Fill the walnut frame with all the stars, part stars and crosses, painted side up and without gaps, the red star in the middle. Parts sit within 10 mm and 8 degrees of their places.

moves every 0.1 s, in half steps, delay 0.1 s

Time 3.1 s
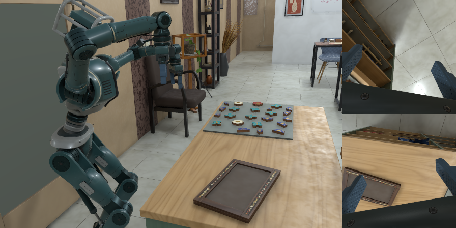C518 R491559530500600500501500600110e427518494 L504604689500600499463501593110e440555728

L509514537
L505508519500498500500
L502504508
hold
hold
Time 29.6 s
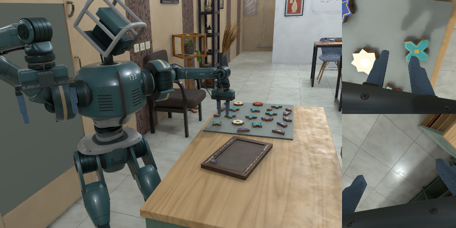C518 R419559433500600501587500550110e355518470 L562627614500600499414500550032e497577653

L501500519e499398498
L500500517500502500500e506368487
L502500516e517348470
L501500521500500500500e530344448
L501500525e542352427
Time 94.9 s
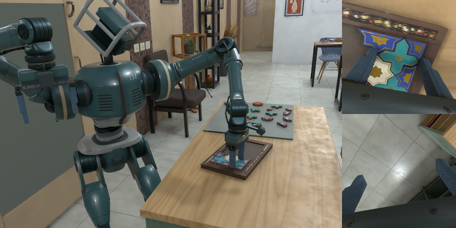C518 R419559433500600501587500550110e355518470 L557638504500600500444500417068e557537563

L498496501
L498486501
L500478506
L505472530500502500500
L505474549500504500500e505498566
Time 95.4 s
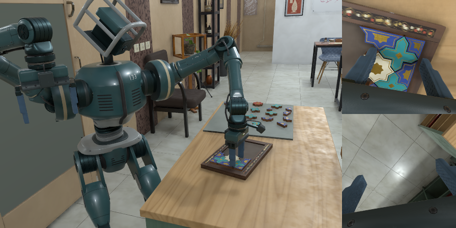C518 R419559433500600501587500550110e355518470 L557635504500600500443500418068e557535565

L504486533e512518555
L502496510500502500500e515534531
Le516536520
Le513536519
L503498520500502500464e511536541
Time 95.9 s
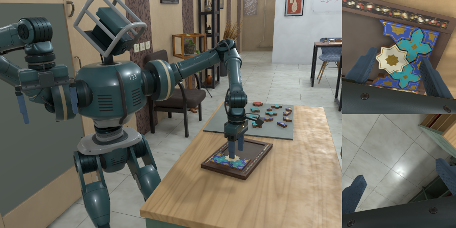C518 R419559433500600501587500550110e355518470 L558631511500600500441500419068e560541577

L506490564499510498500e504538586
L507482593499516498500e496560623
L506484602500518500500e485590629
L506490598502518499500
L502492593502516499500e458648605
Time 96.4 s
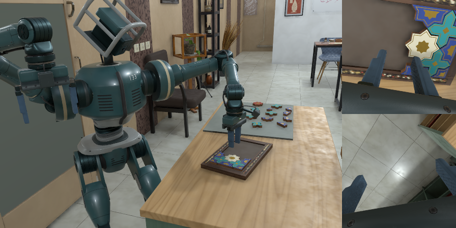C518 R419559433500600501587500550110e355518470 L559628528500600499433499425035e560557602

L501492596502516499500e441646583
L502494604504518499500e428622571
L498494605503518501500e422582567
L498494610504518501500e419542570
L496492610504520499500e413530566
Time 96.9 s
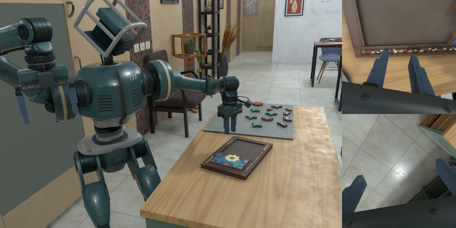C518 R419559433500600501587500550110e355518470 L559626555500600499422499438032e542592625

L495492608502520499500e411532554
L495494608502520499500
L492494607504520501500
L489494609504520501500e412502539
L489494609503520501500e410488539
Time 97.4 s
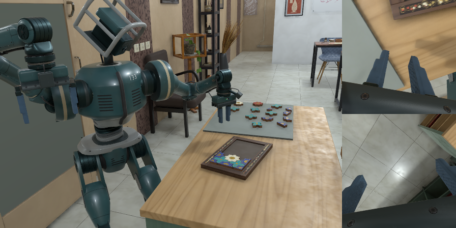C518 R419559433500600501587500550110e355518470 L557624582500600499413500451032e518600640

L487494609502520499500
L485494605502520499500
L485494605503518501500
L484494606503518501500
L482496607502520499500
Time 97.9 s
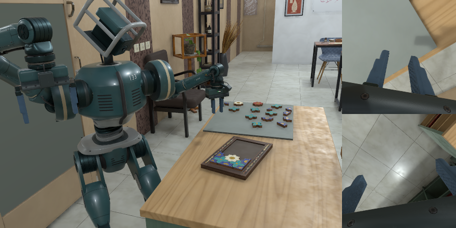C518 R419559433500600501587500550110e355518470 L553622614500600499405500469032e494599647

L479496606502520499500
L478494604503518501500e451494501
L477494604503518501500e464502496
L474496603501520502500e471504496
L474496599502520499500e477504496
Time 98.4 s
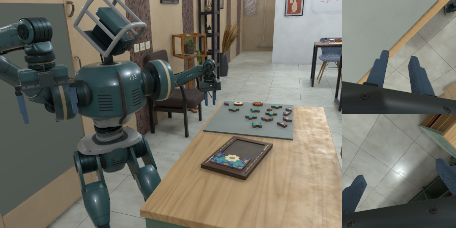C518 R419559433500600501587500550110e355518470 L547621643500600500401500487032e479596648

L478498596502520499500e484500497
L479500582502518499500e491498499
L480500567502514499500e496498499
L486498550503510501500e500500500
L490498536e503498501
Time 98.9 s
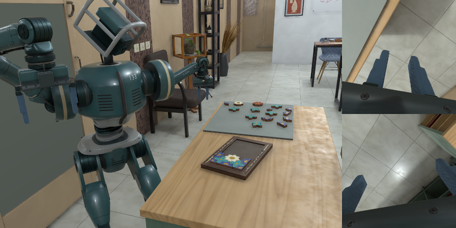C518 R419559433500600501587500550110e355518470 L541621667501600499400501504032e475596648

L496500518
hold
L500500500
hold
hold
hold
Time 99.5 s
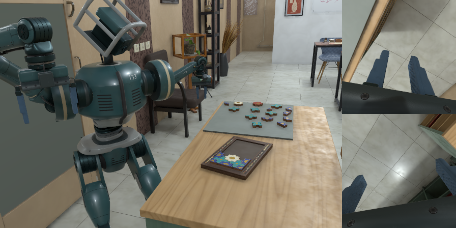C518 R419559433500600501587500550110e355518470 L539620672500600500400500506032e475596648

B499501499
B494505496
B488512492
B482519487
B477524483
B473528479
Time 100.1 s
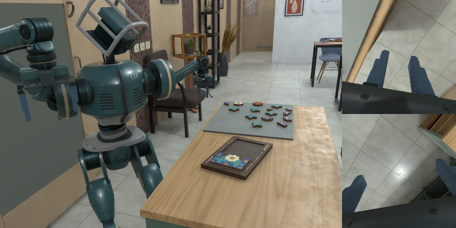C518 R418559440500600501588500548110e355518478 L544620675500600500400500508032e479596653

B469531477
B467534475
B466535474
B467535474
B468533476
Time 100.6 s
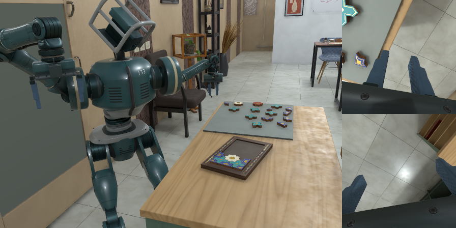C518 R415559465500600501592500540110e355518509 L561620688500600500401500517032e495596672

B471530479
B475526481
B480521484
B485515488
B491509493
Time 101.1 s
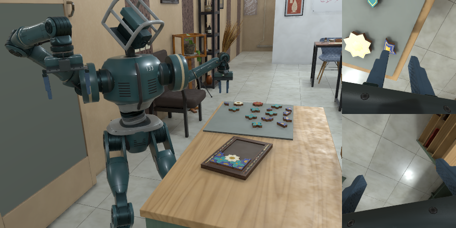C518 R414559488500600500595500532110e358518536 L578621698500600500403500525032e510596687

hold
hold
hold
hold
hold
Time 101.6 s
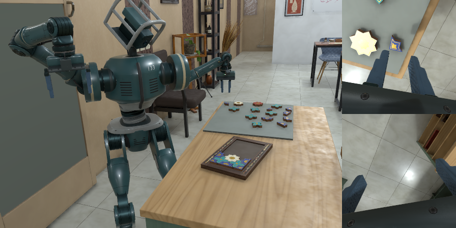C518 R414559491500600501595500531110e359518540 L580620699500600500403500526032e512596689

L506518499
L511536498
L510548501
L506548501
L503540501
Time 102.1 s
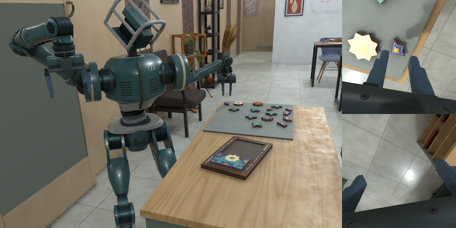C518 R414559491500600501595500531110e359518540 L581625699500600500403500526032e512598688

L502528499e500516493
L500516500
L500504500
hold
hold
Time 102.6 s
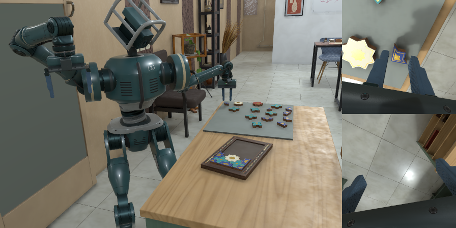C518 R414559491500600501595500531110e359518540 L582634699500600500403500526032e512601687

hold
hold
L499500498
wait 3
L500510500
L500520500
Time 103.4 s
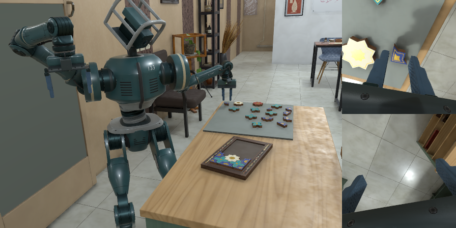C518 R414559491500600501595500531110e359518540 L582634699500600500403500526032e512601687

L500526500
L500526500
L500520500
L500512500
hold
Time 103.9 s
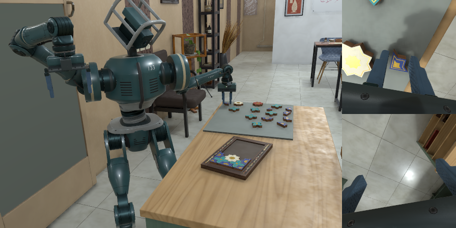C518 R414559491500600501595500531110e359518540 L582640699500600500403500526032e511603686

hold
L500500500500500500468
hold
hold
hold
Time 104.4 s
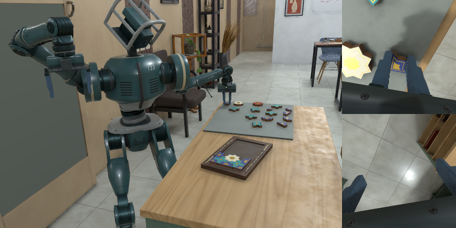C518 R414559491500600501595500531110e359518540 L582640699500600500403500526022e511603686

L500498500
L500486500
L500474496e507494503
L499468472500496500500e506502499
L502470442500492500500e508510495
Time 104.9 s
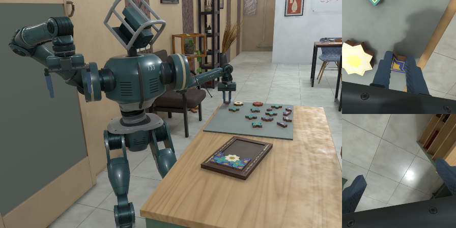C518 R414559491500600501595500531110e359518540 L582637699500600500403500526021e511603686

L501474415500482500500e513518490
L500480398498474501500e515518490
L500484390497472499500e517506497
L497488386497472499500e520494502
L496490387498472501500e527490502
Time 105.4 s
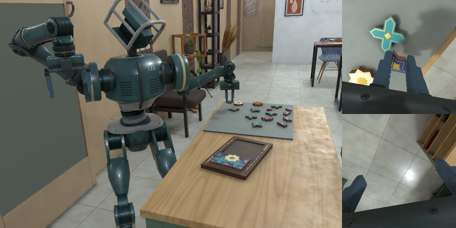C518 R414559491500600501595500531110e359518540 L582631675500600501400500508021e514606685

L496492387498472501500e538492500
L496494387497472499500e545496496
L494494388496470500500e554494492
L493494387496470500500e566494485
L493496387498472501500e575494481
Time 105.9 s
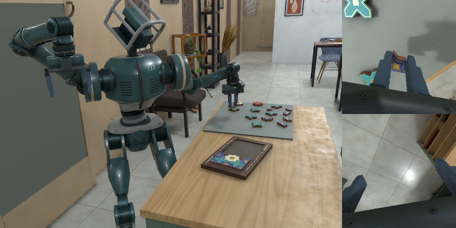C518 R414559491500600501595500531110e359518540 L581628645500600501402500481021e525604684

L491496388498472501500e582496473
L490496386497470499500e586498460
L490496386497470499500e592480459
L488498387498472501500e596462457
L488500387497472502500e594464444
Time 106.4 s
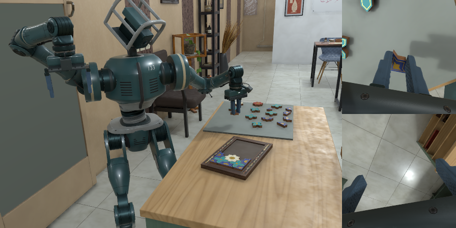C518 R414559491500600501595500531110e359518540 L578627614500600501411501455021e548601675

L489502387496472500500e590466432
L487502385496470500500e588456422
L486504386498470501500
L485506389498472501500
L485508396497472502500
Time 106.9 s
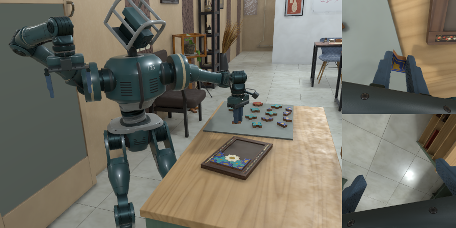C518 R414559491500600501595500531110e359518540 L575627586500600501424501435021e574588656

L487510411496474500500
L491514425497478499500
L493516448498486501500
L496518467498492501500
L498512482
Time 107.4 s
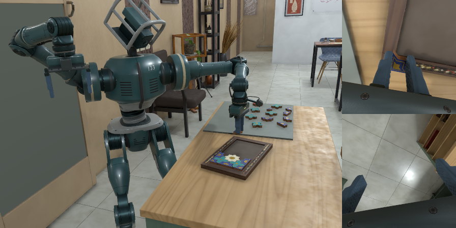C518 R414559491500600501595500531110e359518540 L572631562500600501442501418021e585566634

hold
hold
hold
L506500501
L507502503
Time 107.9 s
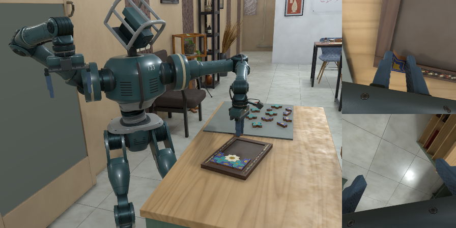C518 R414559491500600501595500531110e359518540 L572632559500600500444500417021e586564631

L507506503
L503510501
L500516500
L498520501
L498520501
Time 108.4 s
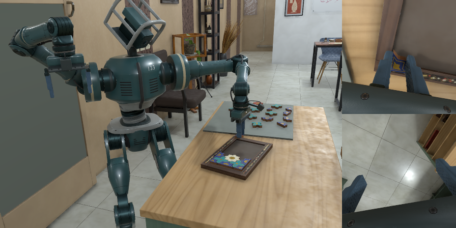C518 R414559491500600501595500531110e359518540 L573635560500600500443500418021e586565632

L500518500
L501514502
L499508503498500501500
L499506503
L500504500500500500510
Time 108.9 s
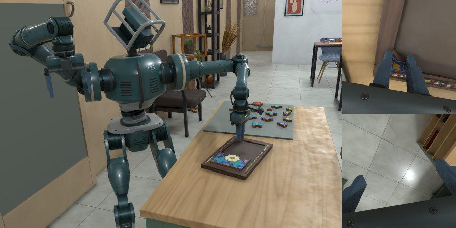C518 R414559491500600501595500531110e359518540 L573639560500600500444500417021e586565632

L500502500502500499505
hold
L498490501
L502476503
L516468518
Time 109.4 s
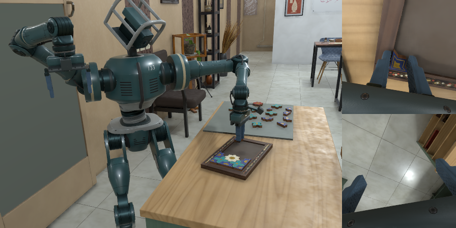C518 R414559491500600501595500531110e359518540 L573638560500600500443500418026e586565631

L535466537500498500506
L551468555500494500500
L565474570500492500500
L569482577500492500500e459572563
L569486580502490499500
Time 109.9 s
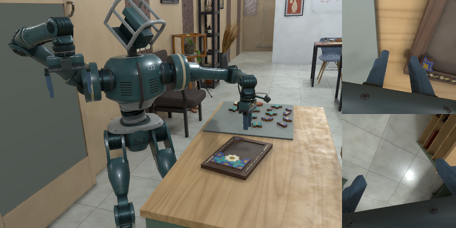C518 R414559491500600501595500531110e359518540 L585630574499600499447499415032e580582647

L571490580503490498500
L571492580502490499500
L571494580502492499500
L571496580502492499500
L573498579502492499500
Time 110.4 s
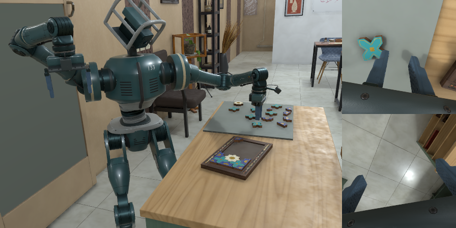C518 R414559491500600501595500531110e359518540 L603627596499600499454499411032e570593658

L573500579502490499500
L569504577502490499500
L563506571502492499500
L553510559501494497500
L546516547501494497500
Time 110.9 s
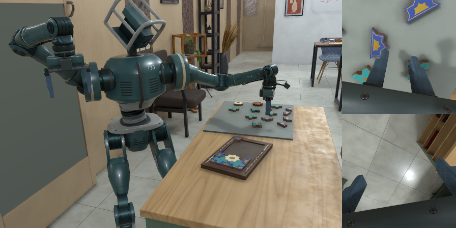C518 R414559491500600501595500531110e359518540 L621628616499600499461499408032e567595662

L533520534
L519518519502498499500
L508512509502498499500
hold
hold
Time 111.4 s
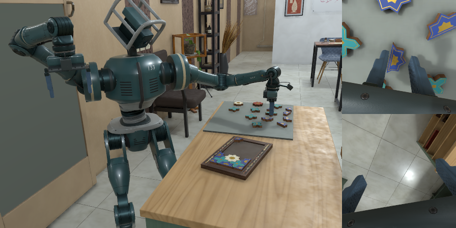C518 R414559491500600501595500531110e359518540 L627632622500600500464500407032e567594662

hold
L501512502
L502524503
L501530502
L500532500
L500524500
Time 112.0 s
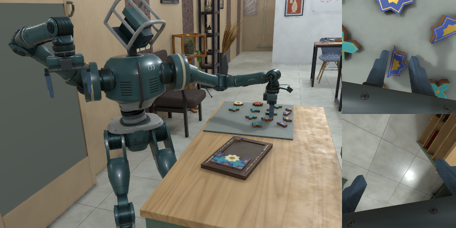C518 R414559491500600501595500531110e359518540 L627637623500600500464500407032e566595663

L500514500
hold
hold
L502500499500500500467
hold
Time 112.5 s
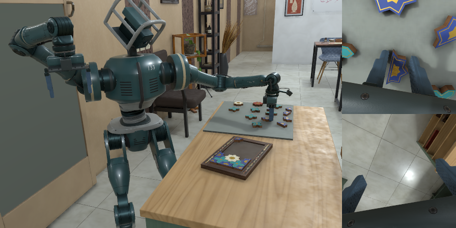C518 R414559491500600501595500531110e359518540 L627640623500600500464500407032e565596663

hold
hold
L500498500
L500486500
L496474498500498500500
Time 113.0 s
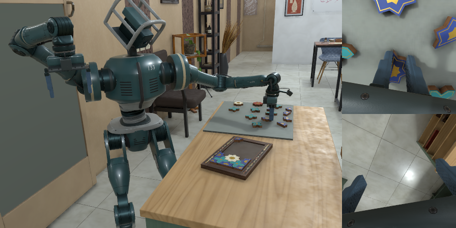C518 R414559491500600501595500531110e359518540 L628640623500600500464500407021e565596663

L482466483500488500500
L466468465500476500500e501496502
L452472445500470500500
L439478432498464501500
L433484426498462501500e506502491
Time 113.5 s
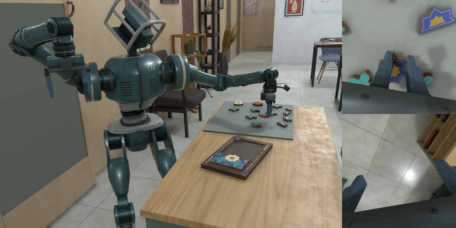C518 R414559491500600501595500531110e359518540 L621632615500600500479500402021e566596663

L432488425498462501500e514486492
L429490424498462501500e518484487
L429492424497462502500
L431494423497462502500
L432496422498462501500
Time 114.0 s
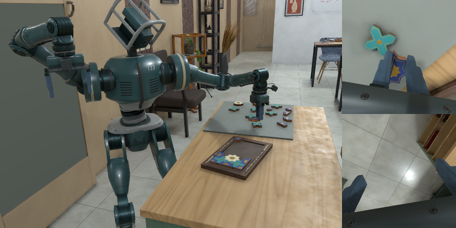C518 R414559491500600501595500531110e359518540 L602629595501600500515500401021e569594659

L430498421499462503500
L431500423498462504500
L430502421497462502500
L431504423498462501500
L433506426498462501500
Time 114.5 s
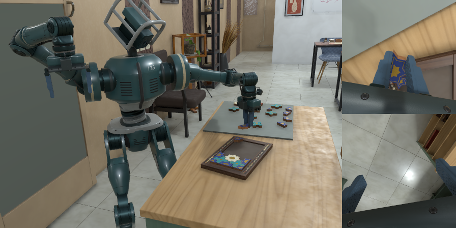C518 R414559491500600500595500531110e359518540 L583628574500600500549500413021e579585647

L438508430497462502500
L448512443497464502500
L458518455498464504500
L471520469498472504500
L485520479498482501500
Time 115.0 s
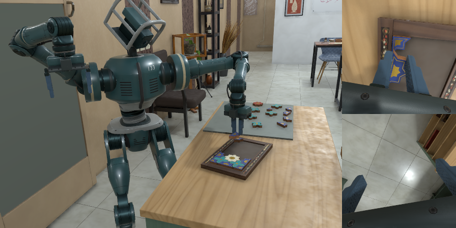C518 R414559491500600500595500531110e359518540 L569631558501600501574500433021e586558628

L493512488498490501500
hold
hold
hold
L503504501
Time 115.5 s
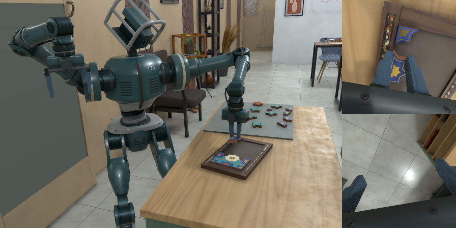C518 R414559491500600501595500531110e359518540 L566634555500600500582500443021e586555623

L503508501
L503514501502498499500
L502516499
L500514500500500500500
L498512501
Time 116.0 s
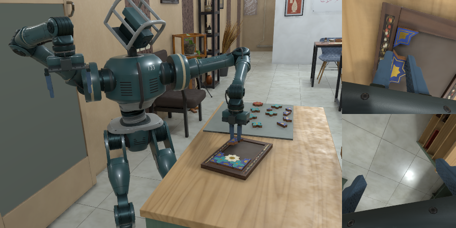C518 R414559491500600501595500531110e359518540 L566636555500600500583500444021e586554621

L498510501
L498506501
L498504501
L498504501500500500510
L500504500500500500505
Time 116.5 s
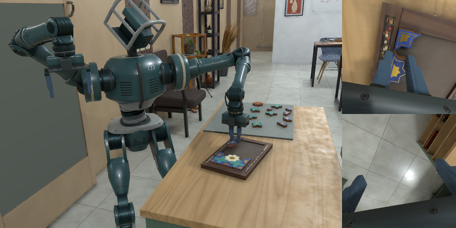C518 R414559491500600501595500531110e359518540 L566639555500600500583500444021e586554621

hold
hold
L500498500
L500488500
L504476502
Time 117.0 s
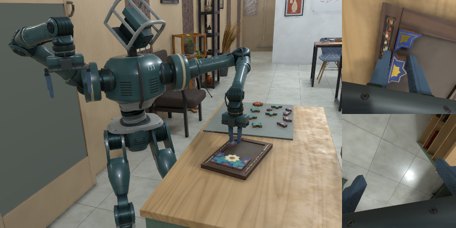C518 R414559491500600501595500531110e359518540 L566639555500600500583500444026e586554621

L521470515500498500500
L541468531499494498515
L560472547499486498500
L572478559500482500500e479620584
L578484565502480499500e469614571
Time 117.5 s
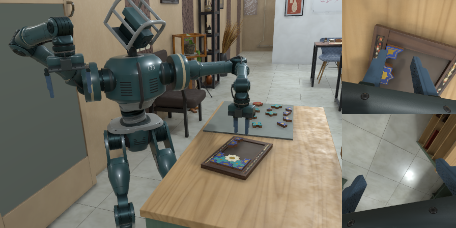C518 R414559491500600501595500531110e359518540 L576631563500600499586500449041e585567635

L581488570503478498500
L582490567502478499500
L582492567502478499500
L583494569502478499500e479518530
L583494569502478499500e486498527
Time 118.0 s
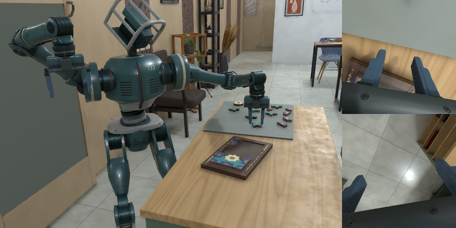C518 R414559491500600501595500531110e359518540 L597628581499600499594500467041e576591649

L583494566502480499500e489498521
L583496566502480499500e493502511
L583498566501480497500e495500508
L583498569501478497500
L583500569502478499500
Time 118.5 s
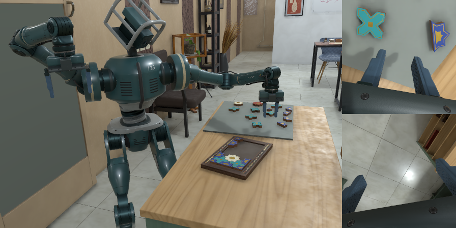C518 R414559491500600501595500531110e359518540 L619627599499600499599500486041e573591654

L581502565502480499500
L579504562501480497500
L576508558502480496500
L564510550503482498500
L550512539502484499500
